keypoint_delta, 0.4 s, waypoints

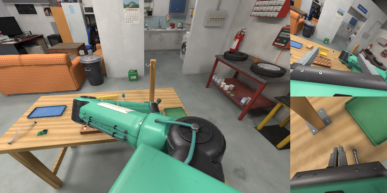R 78 667 632, 14 86 50, 96 1 -29, 4. L -398 163 84, 9 7 99, 94 -32 -6, 110. Camera 726, 0 59 80, 100 0 0

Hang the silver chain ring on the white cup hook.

R498524501466500509532500490 L500500500
